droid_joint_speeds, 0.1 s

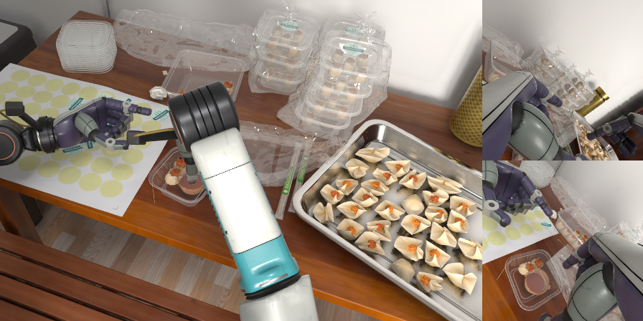R joints 51 47 -35 114 55 -82 20, 549 -184 159, 0 1 -100, 91 42 0, 42, tips 15 6 122, 15 89 122, 6 36 87, -8 31 78, -18 32 70. L joints 43 32 -56 97 83 -5 55, 575 -64 160, 0 -100 0, -100 0 0, 45, tips 15 -4 122, 16 -91 122, 7 -36 87, -9 -32 78, -18 -32 70. Torso joints 329. Camera 85 -396 733, 64 17 -75, 33 -94 7

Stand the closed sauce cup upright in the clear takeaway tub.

done
